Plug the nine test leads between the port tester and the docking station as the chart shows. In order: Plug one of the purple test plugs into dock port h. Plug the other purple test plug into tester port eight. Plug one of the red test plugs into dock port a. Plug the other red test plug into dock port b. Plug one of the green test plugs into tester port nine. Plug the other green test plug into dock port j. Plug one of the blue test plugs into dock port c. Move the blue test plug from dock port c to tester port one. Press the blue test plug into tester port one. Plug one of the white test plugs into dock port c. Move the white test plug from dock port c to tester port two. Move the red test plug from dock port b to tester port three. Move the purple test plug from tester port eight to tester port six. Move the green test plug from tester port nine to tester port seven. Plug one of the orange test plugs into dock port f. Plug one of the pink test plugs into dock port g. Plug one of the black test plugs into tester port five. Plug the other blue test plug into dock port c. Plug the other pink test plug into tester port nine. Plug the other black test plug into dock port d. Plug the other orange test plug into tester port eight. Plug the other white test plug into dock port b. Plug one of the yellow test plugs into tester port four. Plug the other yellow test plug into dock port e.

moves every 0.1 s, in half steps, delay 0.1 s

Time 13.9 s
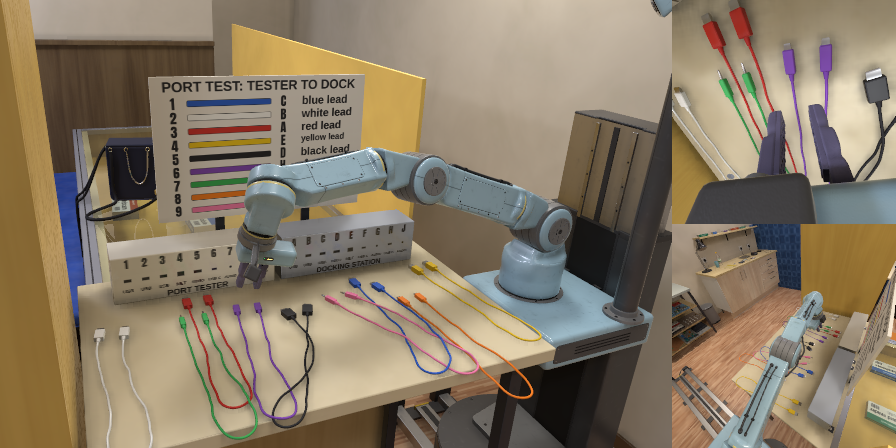C522 R459634492473596512592522532021e542589529

hold
R500500500
hold
R499504503500500500497
R491524516501504497500
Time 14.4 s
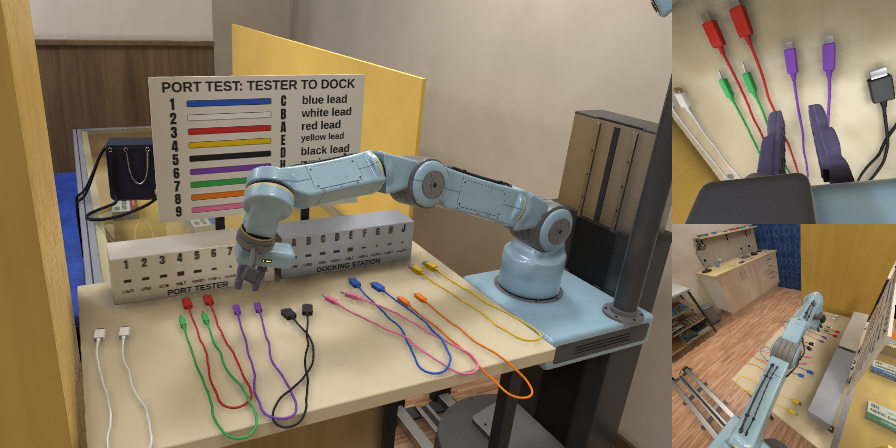C522 R459634492473596512592522532021e542588529

R482548530502506495500
R478562532502506495500
R479558525500506496500
R486546514
R493536505
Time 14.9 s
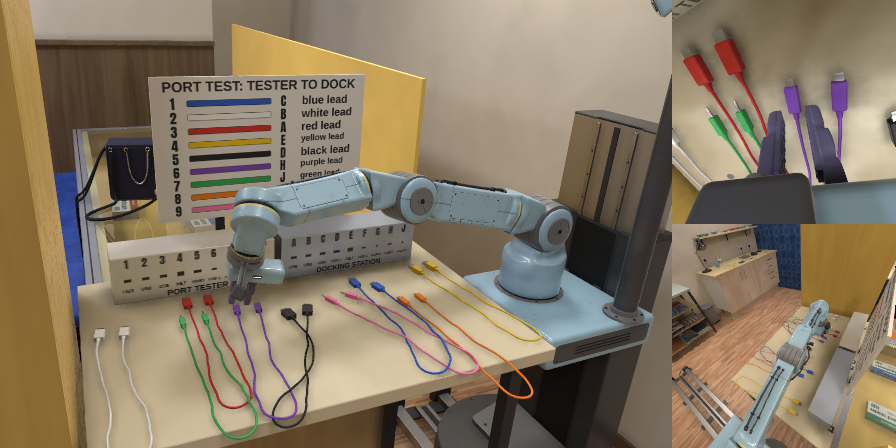C522 R454648499478596514594518528018e537599531

R500518500
hold
hold
R500502500500500500482
hold
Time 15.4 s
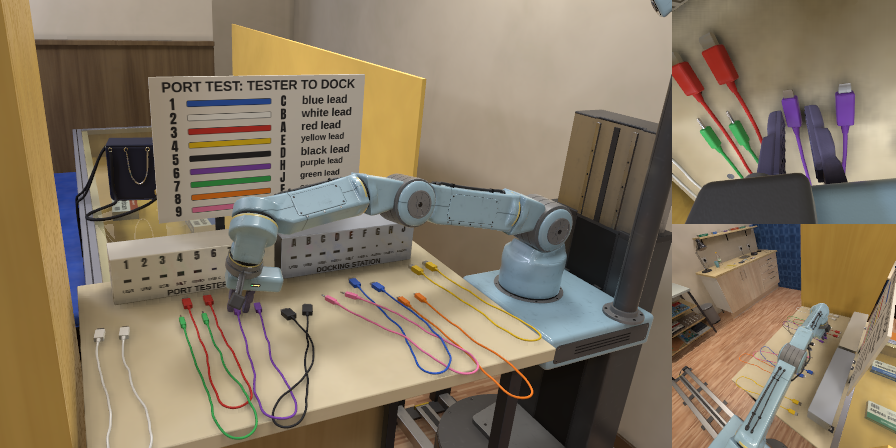C522 R454650499478596514594518528017e537599531

hold
hold
R499496498
R505472496
R514444492
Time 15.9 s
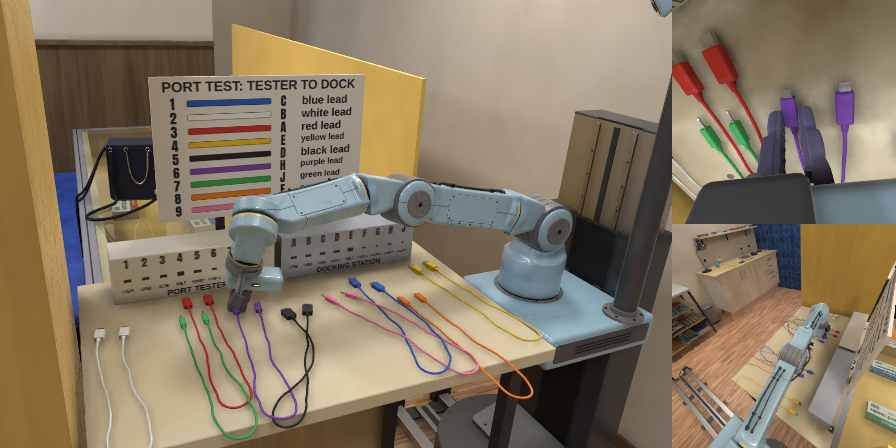C522 R454648498478596514594518528012e537598531

R524416489500498500500
R529412487
R536436493e523432510
R542464497e526420524
R543478501500498500500e528422524
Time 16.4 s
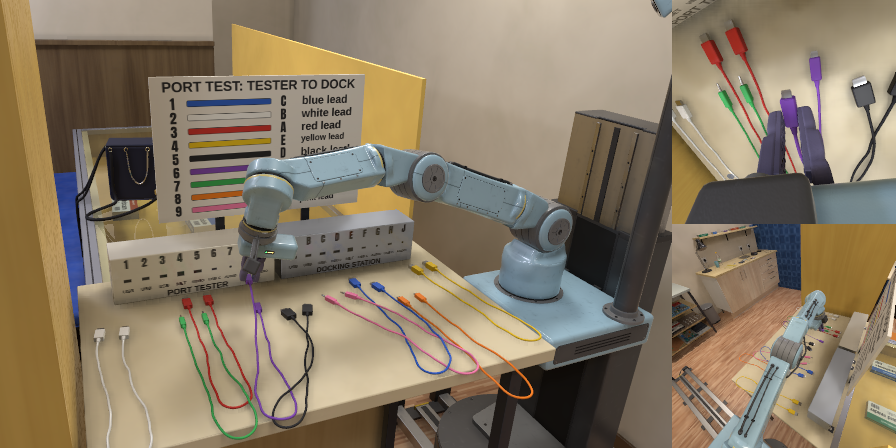C522 R463630496477596514594518529012e543581533

R548480501e529428521
R561486503501498497500e539424524
R574492504e546422530
R588494505499498498500e552418536
R598492510500496500500e560420535
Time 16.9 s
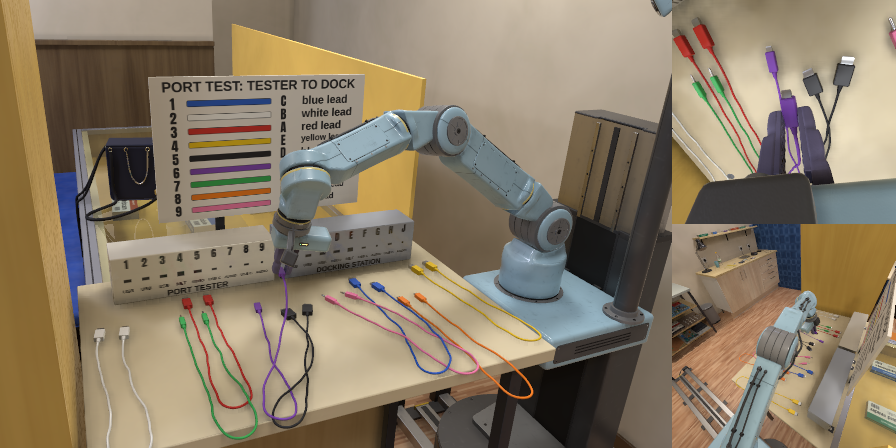C522 R481627497477596514594517531012e555560540

R606492513499496498500e566424533
R608496521501496497500e566430533
R604500531501496497500
R599502542501496497500
R593504553
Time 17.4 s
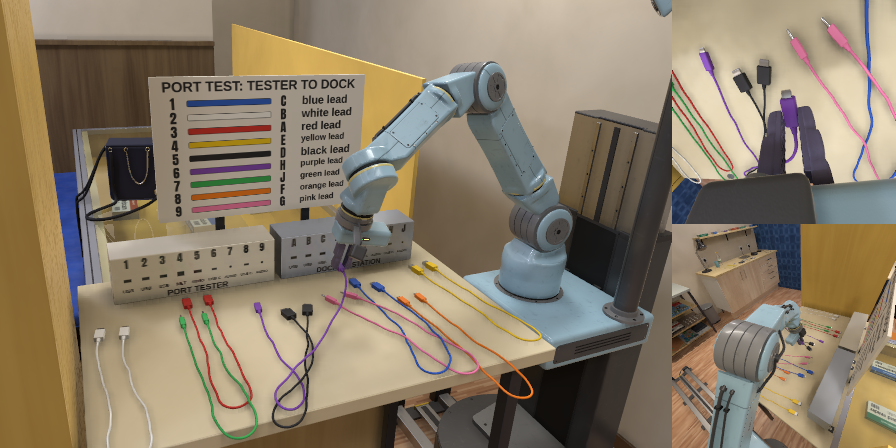C522 R509626505477597513592517535012e573541550

R586506564499496498500
R579510573499496498500
R571514580501496497500
R564516583
R560516586501498497500
